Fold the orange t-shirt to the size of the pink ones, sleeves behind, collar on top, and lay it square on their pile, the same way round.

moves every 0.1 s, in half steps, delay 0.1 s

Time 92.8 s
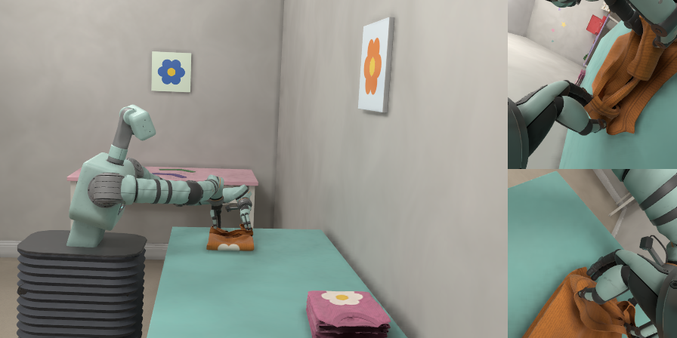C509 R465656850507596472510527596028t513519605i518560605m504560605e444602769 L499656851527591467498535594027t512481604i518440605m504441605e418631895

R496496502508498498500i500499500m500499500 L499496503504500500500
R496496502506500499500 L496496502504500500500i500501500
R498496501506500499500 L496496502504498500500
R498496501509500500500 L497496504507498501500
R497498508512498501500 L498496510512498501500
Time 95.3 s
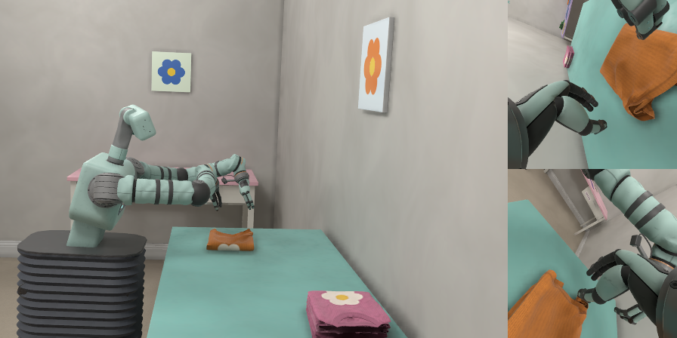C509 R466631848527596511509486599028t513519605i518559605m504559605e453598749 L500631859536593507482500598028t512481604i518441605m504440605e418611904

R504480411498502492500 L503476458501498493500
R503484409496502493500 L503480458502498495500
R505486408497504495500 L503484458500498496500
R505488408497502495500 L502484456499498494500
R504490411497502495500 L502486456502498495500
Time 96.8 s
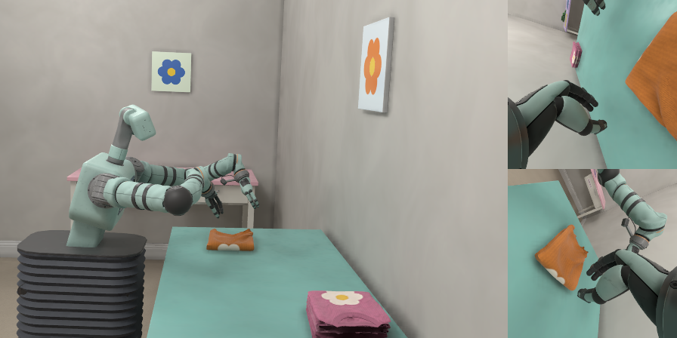C509 R471625786542591506513487598028t513519605i518559605m504559605e443593689 L505624830546588511477500597028t512481604i518441605m504440605e430609893

hold
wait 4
R498498501 L498498501
hold
hold
R498496501
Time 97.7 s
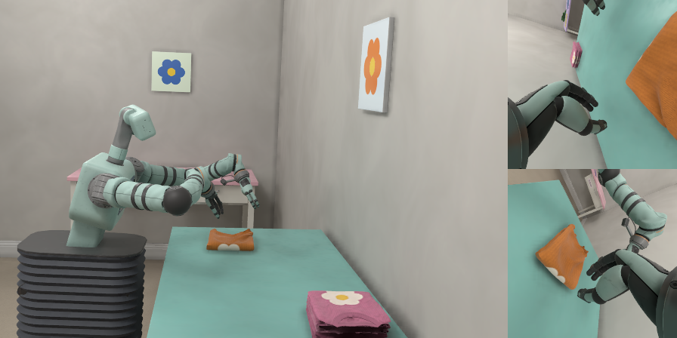C509 R471625786542591506513487598028t513519605i518559605m504559605e443593688 L505624830546588511477500597028t512481604i518441605m504440605e430609893

hold
R496498502t500494500i500506500m500506500 L495498496t500505500i500494500m500494500
R493502508 L490502489502502499500
R490506512501498497500t500495500 L488506481501504497500
R491508513502496495500 L486510478501504497500
R489510514 L485512474501502497500
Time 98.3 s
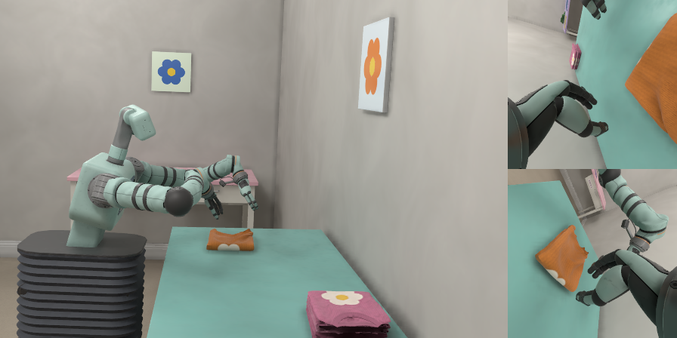C509 R470627788543590507511487598038t512514605i518565605m504565605e444594689 L503626827547588511478500598038t512485604i518435605m504435605e430610892

R488512515500498496500 L484512472501504497500
R488516517502496495500 L483516471503506496500
R488518520502496495500 L482520469503504496500
R489520519502496495500 L482522469502504495500
R488524520501496493500 L482524469502506495500
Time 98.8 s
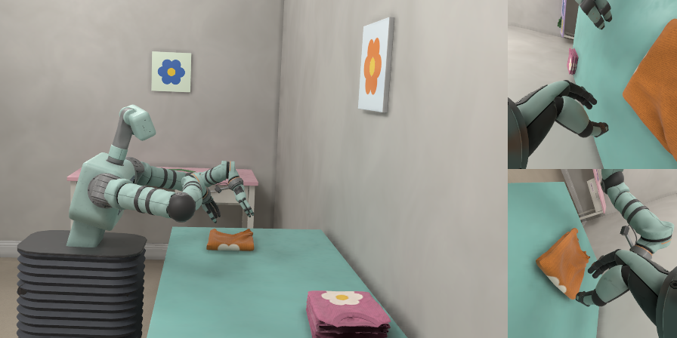C509 R467631793547588510508485599039t512513605i518565605m504565605e446599693 L499631819550586511482498598038t512486604i518435605m504435605e430614890

R487526518503496492500 L482526469503506496500
R488530517503494492500 L482530469502506495500
R489532519503494492500 L485534470502508495500
R491534518503494492500 L486534473502508495500
R490536516503494492500 L488536477502506495500
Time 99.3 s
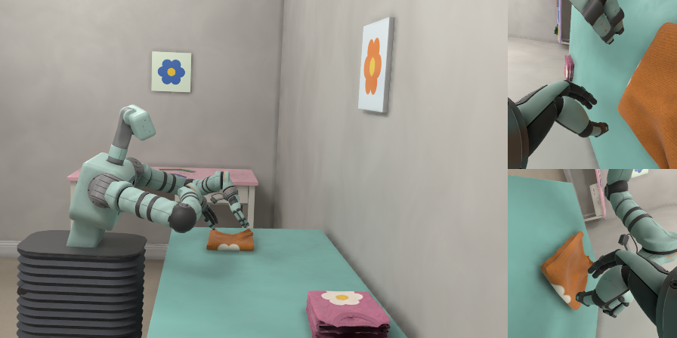C509 R465640799553584514502483599039t512513605i518565605m504565605e446609697 L495640811555583509488497599038t512486604i518435605m504435605e430620887

R493538513503494492500 L489538483502506495500
R494538510502496495500 L490540485503506496500
R496538509501498497500 L494538488
R497536508 L495536491
R498534505 L496534493
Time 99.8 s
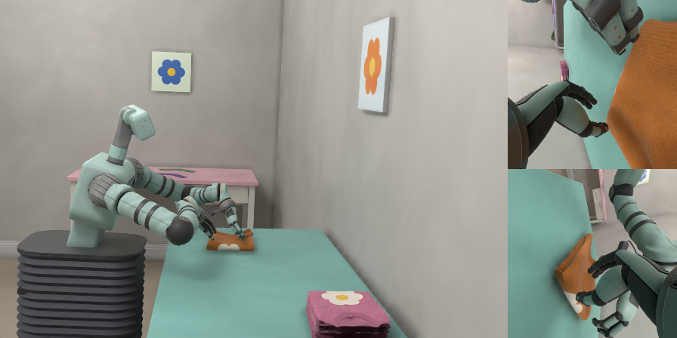C509 R464652802556581517497481598039t512513605i518565605m504565605e444620699 L494652806558581508492496600038t512486604i518435605m504435605e428628885

R498532505 L497532495
R497528504 L497528495
R496526502 L496524497
R496522502 L497520499
R498514501 L497514499
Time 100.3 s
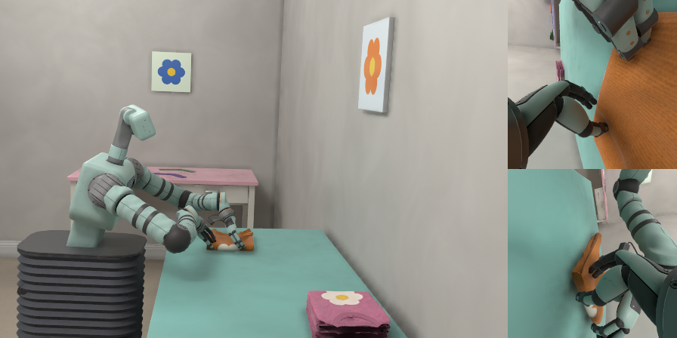C509 R464661803556581517497481598039t512513605i518565605m504565605e442627700 L493660805558581508492496600038t512486604i518435605m504435605e426633883

R500504500 L497506499
Lt501501500
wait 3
R498498501i500500501 L500498500
R500500500 L500500500t502501500
R500500500 L500500500
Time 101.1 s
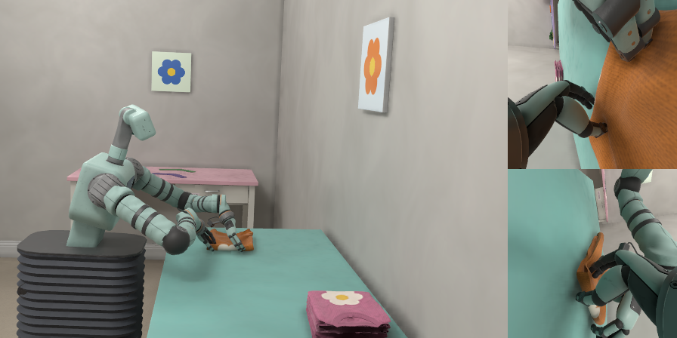C509 R464662804556581517497481598039t512513605i518565606m504565605e441629700 L493662805558581508492496600039t512486604i518435605m504435605e426634883

R500500500 L500500500
R500500500 L500500500
R500500500 L501500502
R500500500i500499499 L501502502t502501501
R501500502
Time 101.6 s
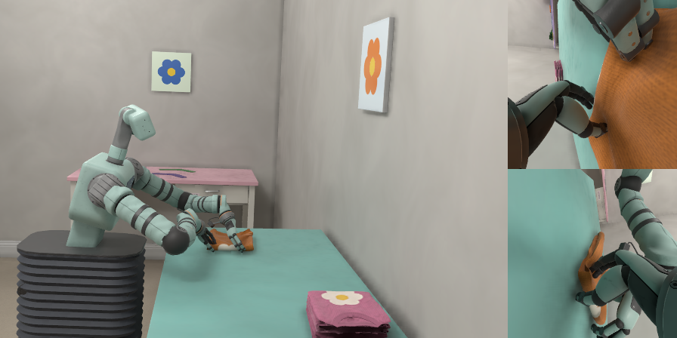C509 R465663804556581517497481598039t512513605i518565606m504565605e441629700 L494663805558581508492496600039t512486604i518435605m504435605e426634883

R501500502 L500500500
R500500500 L503502501
R500502500
hold
R503502501t501500500i501500500
hold
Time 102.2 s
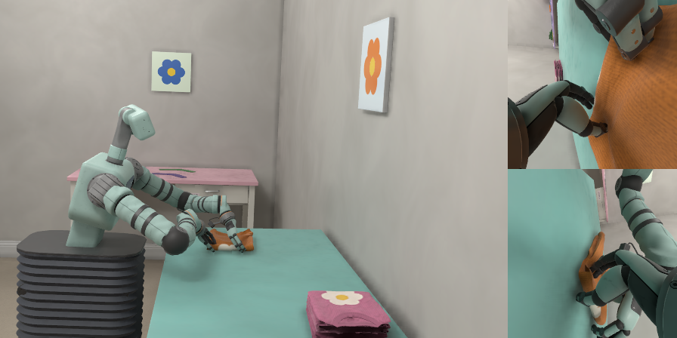C509 R465663804556581517497481598039t512513605i517565605m504565605e441629700 L494663805558581508492495600039t512486605i518435605m504435605e426634882

hold
Rt502500500
hold
Ri500500501
hold
Rt503500500
Lt503501499
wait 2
Rt502503500i500496499m500498500 Lt501498500i500502500m500503500
Rt501505500i500494499m500495500 Lt501496501i500504500m500505500
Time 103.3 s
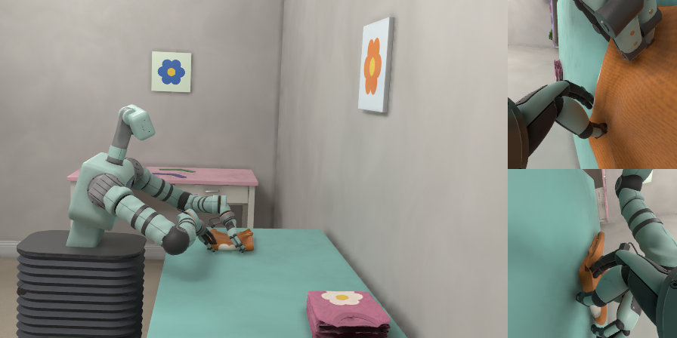C509 R465663804556581517497481598039t512513604i518565606m504565605e441629700 L494663805558581508492495600039t512487604i518435605m504435605e426634882

Ri500494500 Lt500495501m500505500
Rt501504500m500495500 L498500501499502498500i500504500m500505500
R499500498t500504500i500495500m500495500 Lt501496500i500504500m500505500
Rt500504500i500494499m500495500 L499500498t502495500i500504500m500505500
Ri500493499m500495500 Lt502495500i500504500m500505500
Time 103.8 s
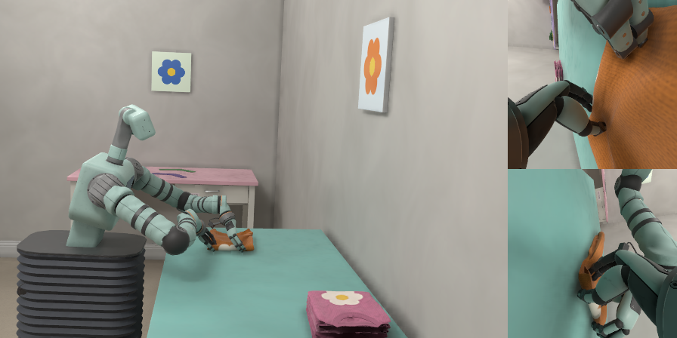C509 R465663804556581517497481598028t513519604i518561606m504558605e441629700 L494663805559581508493496600029t511483604i518441605m504442605e426635883

Rt500504500i500494500m500495500 Lt502495500i500504500m500505500
Rt500504500m500495500 L499500498t502494500i500504500m500505500
R499502498t500504500i501500500m500495500 Lt502494500i500504500m500505500
Rt500504500m500495500 L500502500t502494500i500504500m500505500
Rt500504500m500495500 Lt502493500i500504500m500505500
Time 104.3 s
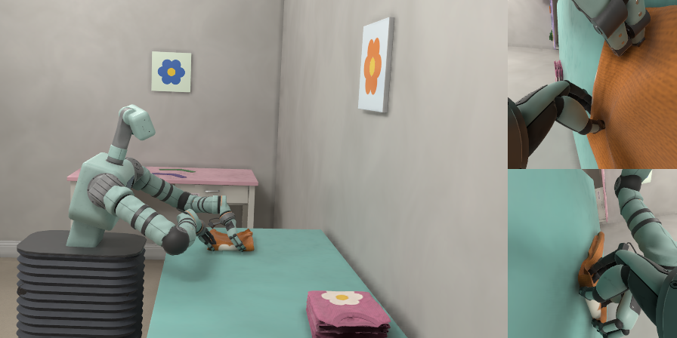C509 R465663804556581518497481598019t513524604i517559606m504551605e441629700 L494663805559580508493496600019t510480605i517447605m504449605e426635883

R502502499t500504500m500494500 Lt503493500i500504501m500506500
Rt500505500i500499500m500494500 Lt503496499i500504500m500506499
Rt500505500m500493499 L501502497t503498499i500506499m500506499
Rt500506500m500492499 L501502497i500507499m500506499
Rt500507500m500497499 Li500506500m500506500
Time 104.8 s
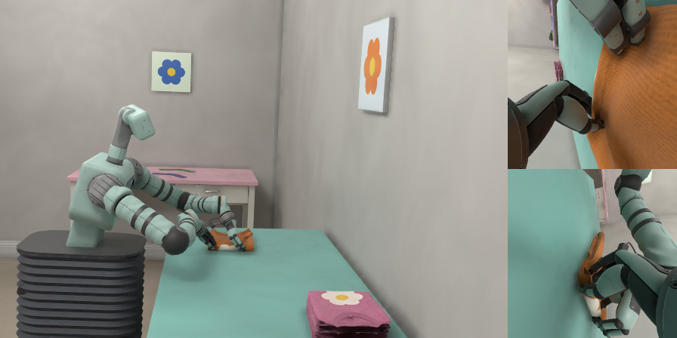C509 R465663804556581518497481598013t512527605i517559606m504546607e441629700 L494663805559580508493496600012t510479605i518452605m503456606e426635882

Rt500508499m500497498 Li500506500m500506500
R500504500t501510497i500495499m500493497 Li500507499
Rt503524490i500485496m501487494 Lt503495500i500504499m500503499
R500502500t505534481i500477492m501482491 Lt504481495i499511495m501507495
Rt505536478i500476490m501481490 L501502502t506468488i498520490m501511493
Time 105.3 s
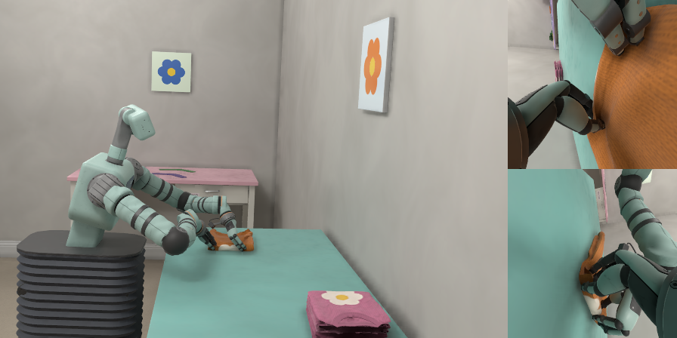C509 R465663804556581518497481598006t513532605i517555605m504546607e441629700 L494663805559580508493496600008t510479605i518457606m503460607e426635882

Ri500480492 Lt507461481i497525486m502514491
hold
L498502501
Rt505535479 Lt507463481i497524485
Rm501480489 L500502500t507462481
hold
Li496524485
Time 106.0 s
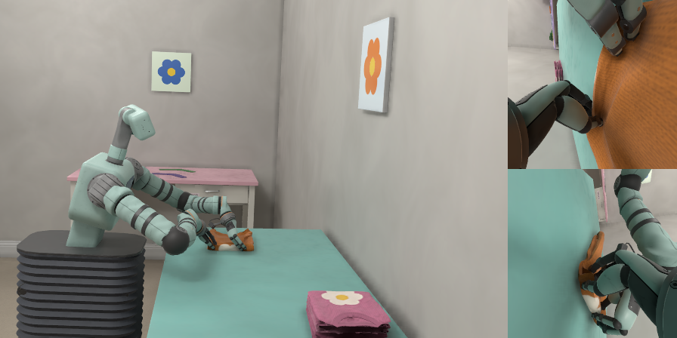C509 R465663804556581518497481598003t513533604i520552604m503546608e441629701 L495663805559580508493496600002t510474604i518460605m503460606e426635882

R497504499
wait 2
R497496499 L499492503
R498486501 L500482504
R498476505 L500472504
R496468506m502480489 L498466505
R496464506i496482492 L496462506t507462480
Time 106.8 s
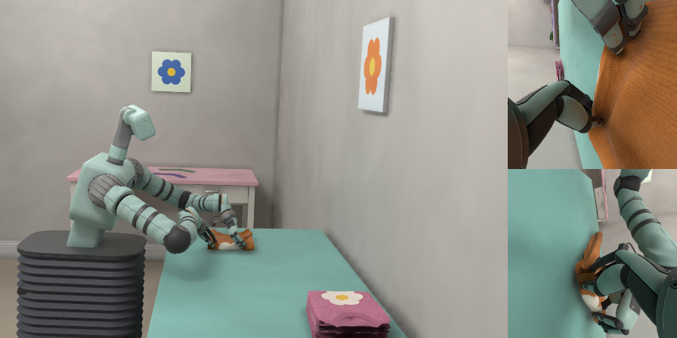C509 R465660805556581517497481598003t513533604i520550604m503546608e442628701 L495660806559581508493496600002t510474604i518460605m503460606e427633883

R496462506t505536479 L496460506
R497460508 L499458507
R498458510497500499500 L500456509498500501500
R498456510i504481491 L499454512496502500500
R499452512498502501500 L500452513
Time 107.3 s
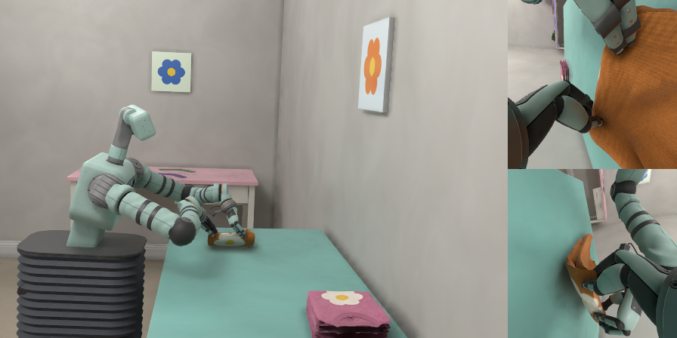C509 R465650807556581516497482598000t514535604i513551604m502544607e446621704 L495650808559581507493496600002t510474604i518460605m503460606e428627886

R498450514497502499500 L502450513496502500500
R500450513t503534479 L503450514496502500500
R502448513497502499500 L503448514495502498500
R502446513 L503446514495502498500
R500444513498502501500 L504446512
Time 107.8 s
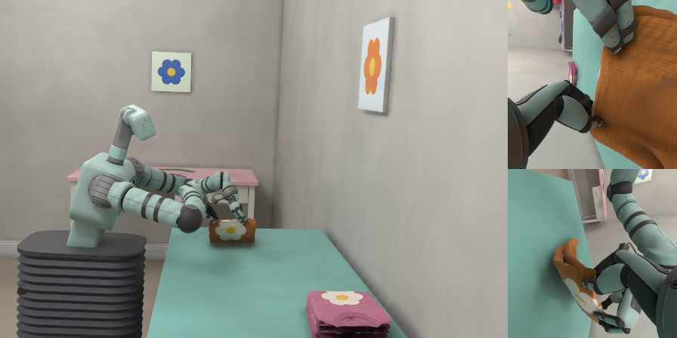C509 R466637810557581514498485599000t516536604i513551604m502543607e451611709 L496636812559581502495501600002t510474604i518460605m503460607e429619890

R501444511497502499500 L504444512497502499500
R502444508 L505444509495504498500
R502442508499502498500 L504444507
R503442505 L505442504497502499500
R503444505498502501500 L505444504497502499500
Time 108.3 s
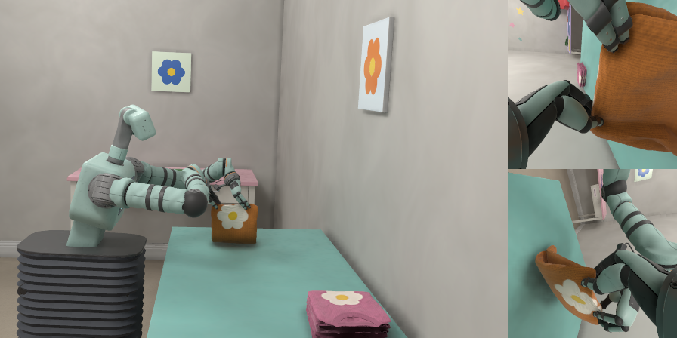C509 R467622814558581511499487599000t517536604i513551604m503542607e454599714 L497622815560580498497505600002t510474604i518460605m503460607e430611892

R502446504 L505446504497502499500
R502446504499502498500 L505446504497502499500
R502448504499502498500 L505448504497500499500
R502450504497502499500 L505450504497500499500
R502452504 L505454502497502499500
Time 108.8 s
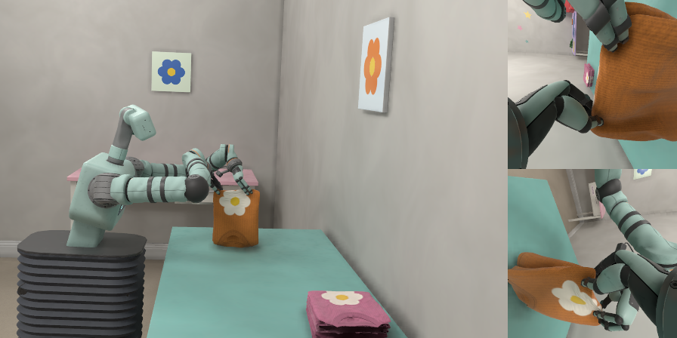C509 R469608815558581509500488599000t517536604i513551604m503542607e454587717 L498607816560580495498507600002t510474604i518460605m503460607e432603891

R504454503 L504456500496502497500
R503456501500502500500 L503458501
R502460499 L503458501
R502462499499502498500 L504462500497502499500
R502466499 L504466500
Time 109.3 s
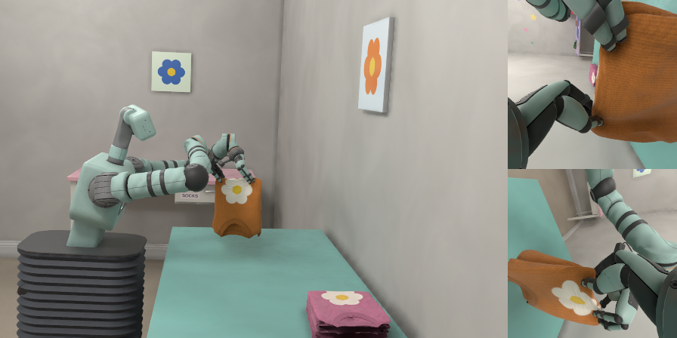C509 R470596816559581508501490599000t517536604i513551604m503542607e453579719 L500596817561579493499509600002t510474604i518460605m503460607e433597890

R500468500 L503470501
R500474500 L502474499
R499484498 L499484498
R496492497498502501500
hold
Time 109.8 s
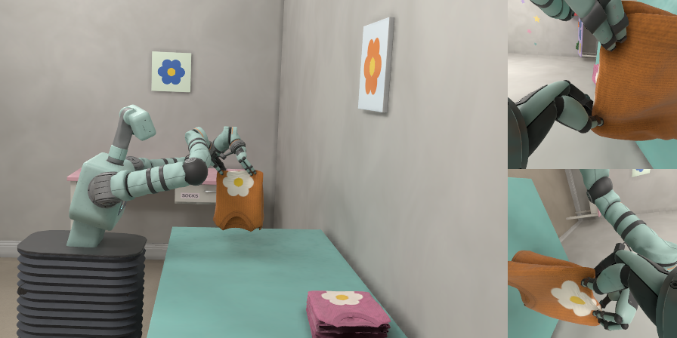C509 R471589816559580507502490600000t517536604i513551604m503542607e452574720 L501589817561579491500511599002t510474604i518460605m503460607e434593888

R497498499500500500500
L499498498
hold
hold
hold
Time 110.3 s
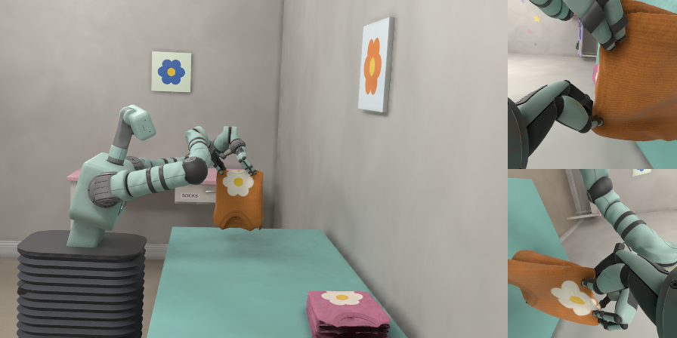C509 R471589816559581506502491600000t517536604i513551604m503542607e452574720 L501589817561579491500511599002t510474604i518460605m503460607e434593888

hold
hold
hold
hold
hold
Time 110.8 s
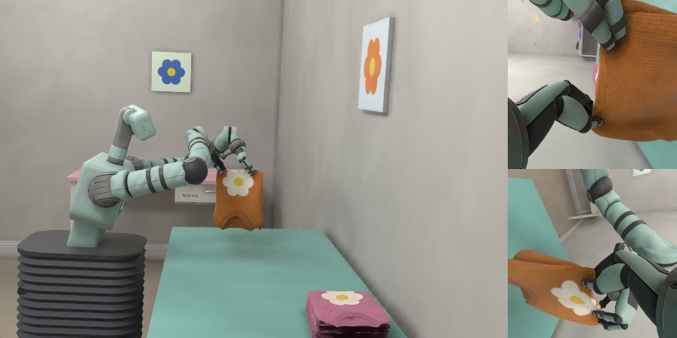C509 R471589816559581506502491600000t517536604i513551604m503542607e452574720 L501589817561579491500511599002t510474604i518460605m503460607e434593888

B500499499
B501492494
L499498498 B503480486
L501498488500500500500 B505468478
R502500481 B507457471
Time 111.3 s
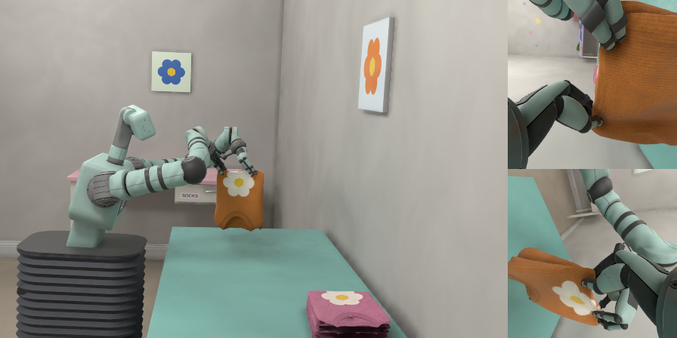C509 R472589812559581504504492600000t517536604i513551604m503542607e451574714 L502589812561578490502511599002t510474604i518460605m503460607e437593882

L501498488 B508448466
B508442461
Li495525484 B508440458
B508439458
B508441460
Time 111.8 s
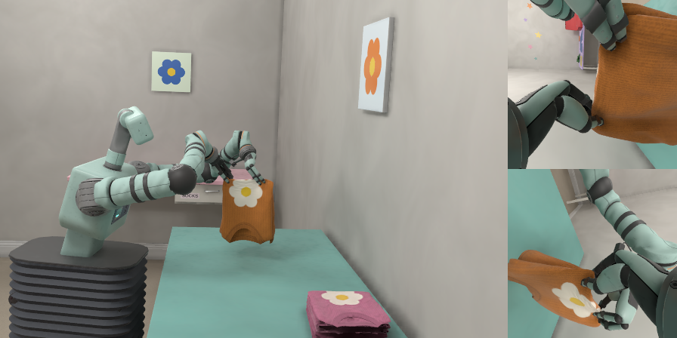C509 R480589763559581497517491598000t517536604i513551604m503542607e446574671 L510589759559579482516511598002t510474604i518460605m503460607e455593840

B507446463
B507453467
B506461473
B504473481
B502485490
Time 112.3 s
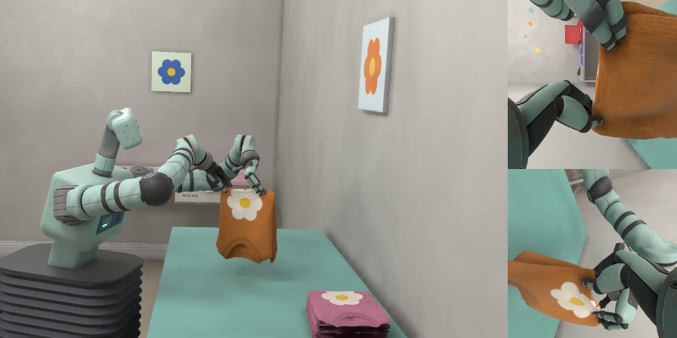C509 R481589716558581490530490595000t517536604i513551604m503542607e435574631 L509589708556579474529511595001t511474604i518460605m503460607e466593797

B501494497
B503493500
B507486500
B511476500
B515468500
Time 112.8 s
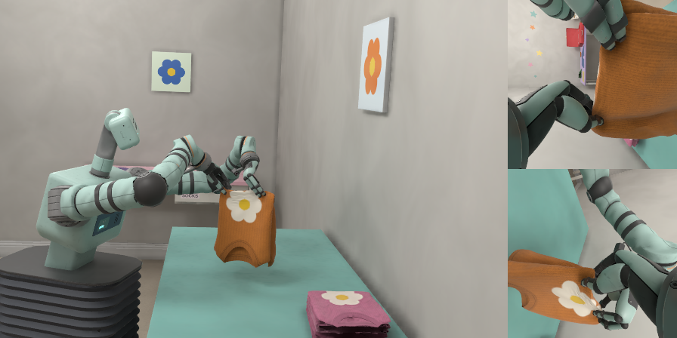C509 R481589710558580487532492594000t517536604i513551604m503542607e433574622 L509588701556578472531512594001t511474604i518460605m503460607e468593788

B518461500
B520454500
B523449500
B525445499
B526442499
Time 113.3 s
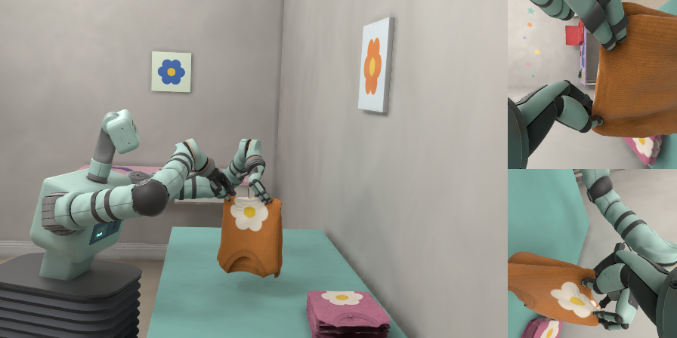C509 R485589683558581488532491594000t517537604i513551604m503542607e438574597 L514589675556579473531511595001t511474604i518460605m503460607e472593763

B527439499
B528439499
B528439499
B526441499
B525444499
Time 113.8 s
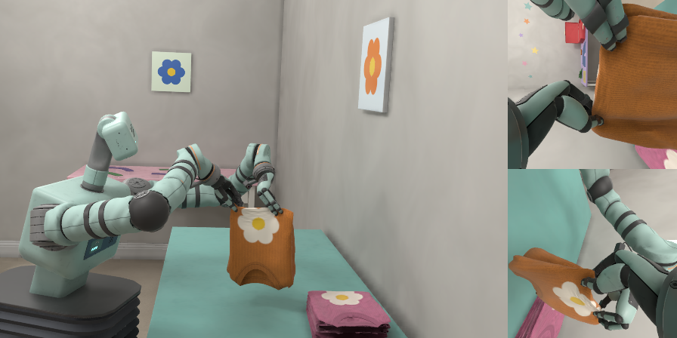C509 R492589646558581488533491594000t517537604i513551604m503542607e444574561 L521589637555579473531511594001t511474604i518460605m503460607e479593726

B524448499
B521453500
B518459500
B515466499
B512474499
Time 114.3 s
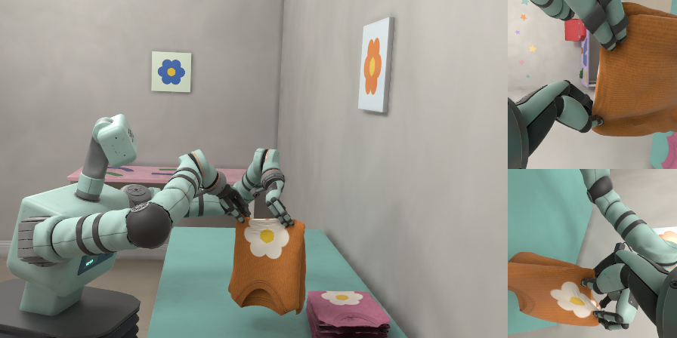C509 R498589615558581488533491594000t517537604i513551604m503542607e449574531 L526589606555579473531511594001t511474604i518460605m503460607e485593696

B508483500
B504491500
hold
hold
hold
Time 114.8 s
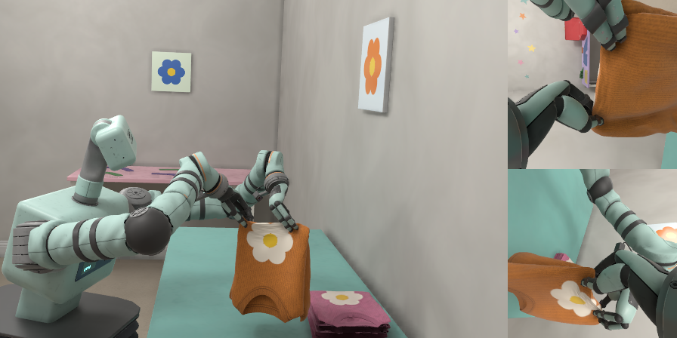C509 R499589606558581488533491594000t517537604i513551604m503542607e451574522 L528589597555579472531511594001t511474604i518460605m503460607e486593687

hold
hold
hold
hold
hold
